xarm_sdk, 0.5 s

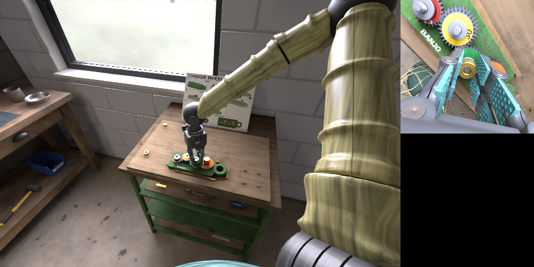R 602 -290 88, 0 0 -100, -14 -99 0, 22. Base. Head -29 40. Camera 125 -43 676, 67 -38 -64, -49 -87 0
arm.set_servo_cartesian([602.0, -289.7, 88.3, 180.0, -0.1, -8.3])
arm.set_gripper_position(168)
base.move(0.0, 0.0, 0.0)
head.move(-29.4, 39.8)

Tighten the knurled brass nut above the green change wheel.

arm.set_servo_cartesian([601.4, -289.6, 89.1, 180.1, 0.0, -69.7])
arm.set_gripper_position(3)
head.move(-29.3, 39.8)
